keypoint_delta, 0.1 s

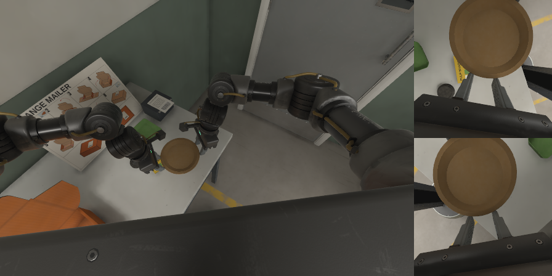R -27 654 332, -23 97 -10, -39 0 92, 39. L -182 653 265, 23 97 10, 40 0 -92, 40. Base. Head -7 60. Camera 791, 0 87 50, 100 0 0

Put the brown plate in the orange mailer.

R498499499498500499497500499 L502499501502499500503499501 B492500502 E499500
